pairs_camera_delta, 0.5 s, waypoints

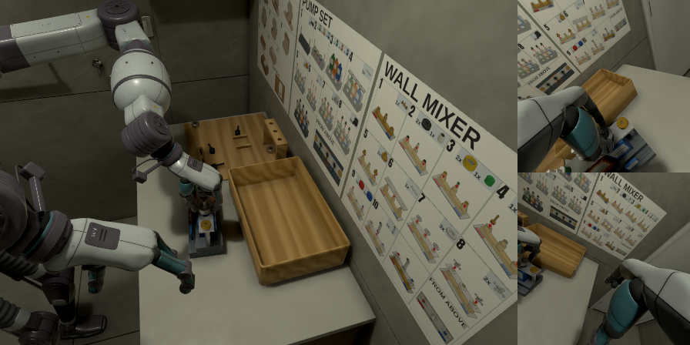R -194 178 534, -2 72 69, 99 -7 10, 119, tips 21 -14 152, 30 130 154, 6 130 154. L -146 91 877, -4 71 70, -100 -3 -3, 13, tips 23 -34 153, 23 -81 155, 9 -54 84. Camera 1711, 2 -72 -69

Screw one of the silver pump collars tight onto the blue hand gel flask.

R: position x=-1 y=+0 z=+0 rotation rx=-0.3 ry=-0.2 rz=+0.3 thumb thumb_x=+0 thumb_y=+0 thumb_z=+0 index index_x=+0 index_y=+0 index_z=+0 middle middle_x=+0 middle_y=+0 middle_z=+0 | L: position x=+2 y=-2 z=-2 rotation rx=-2.6 ry=+31.4 rz=+29.7 grip=-13 thumb thumb_x=+0 thumb_y=-11 thumb_z=-3 index index_x=+1 index_y=+13 index_z=-3 middle middle_x=+0 middle_y=-1 middle_z=-5
